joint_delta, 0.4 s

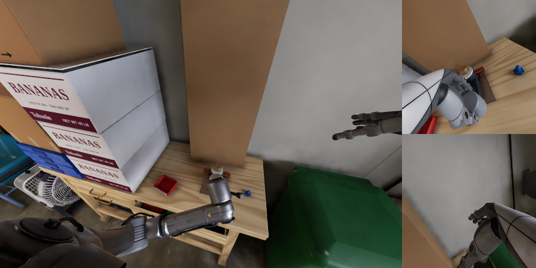R joints 38 65 4 130 -125 88 -77, 570 -253 564, 53 60 -60, 77 -64 4, 104, tips 9 -10 133, 25 112 135, 7 113 135, -11 113 131. L joints 18 15 -52 111 -13 -97 71, 521 74 116, 0 0 -100, -96 -28 0, 42, tips 14 -20 134, 26 -79 136, 7 -78 136, -11 -47 60. Torso joints 898. Camera 136 27 789, 74 26 -62, 33 -94 0

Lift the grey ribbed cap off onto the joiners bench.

R500500500499500500499500 L464538453452505649483485t503464489i497519496m500518494r500500500
